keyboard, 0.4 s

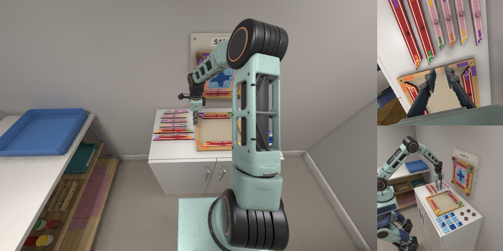R 40 629 560, 1 100 0, -3 0 100, 28. Base. Camera 1509, 0 77 64, 100 0 0

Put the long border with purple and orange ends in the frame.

> a86 f6 s53 j1
